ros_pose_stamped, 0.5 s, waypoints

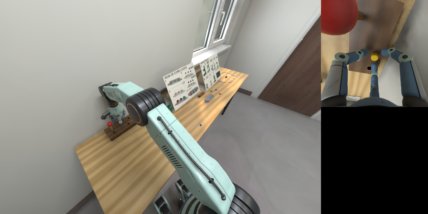R 623 109 59, 0 0 -100, 100 -9 0, 38, tips 0 -27 146, 24 13 147, -24 13 146. Base. Head -35 42. Camera 52 162 640, 60 -43 -67, -58 -82 0
pose: {position: {x: 0.6231, y: 0.1091, z: 0.0594}, orientation: {x: 0.738, y: 0.675, z: 0.002, w: 0.001}}
gripper: {position: 0.0382}
thumb: {thumb_x: 0.0000, thumb_y: -0.0271, thumb_z: 0.1463}
index: {index_x: 0.0235, index_y: 0.0133, index_z: 0.1466}
middle: {middle_x: -0.0235, middle_y: 0.0135, middle_z: 0.1464}
base: {forward: 0.0000, left: 0.0000, turn_left: 0.000}
head: {pan: -0.618, tilt: 0.740}

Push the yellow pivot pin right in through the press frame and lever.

pose: {position: {x: 0.6231, y: 0.1091, z: 0.0596}, orientation: {x: 0.738, y: 0.675, z: 0.002, w: 0.001}}
gripper: {position: 0.0105}
thumb: {thumb_x: 0.0000, thumb_y: -0.0119, thumb_z: 0.1439}
index: {index_x: 0.0072, index_y: 0.0045, index_z: 0.1425}
middle: {middle_x: -0.0082, middle_y: 0.0047, middle_z: 0.1423}
base: {forward: -0.0001, left: 0.0000, turn_left: 0.000}
head: {pan: -0.616, tilt: 0.740}
